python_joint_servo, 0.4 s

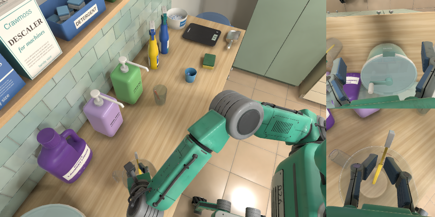R joints 126 -15 47 76 -76 -89 -48, 565 -53 147, 40 -65 -65, -85 -52 0, 15. L joints 162 21 26 90 -27 -82 24, 472 282 337, 0 0 -100, 0 100 0, 116. Torso joints 294. Camera 417 146 882, 14 -53 -84, -96 -26 0
right.servo_j([2.202, -0.270, 0.820, 1.333, -1.324, -1.549, -0.841])
right.gripper.move(0.015)
left.servo_j([2.824, 0.364, 0.452, 1.574, -0.464, -1.432, 0.427])
left.gripper.move(0.116)
torso.move(0.294)

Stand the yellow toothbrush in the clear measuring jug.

right.servo_j([2.260, -0.300, 0.942, 1.253, -1.295, -1.687, -0.901])
right.gripper.move(0.040)
left.servo_j([2.823, 0.363, 0.452, 1.574, -0.464, -1.432, 0.427])
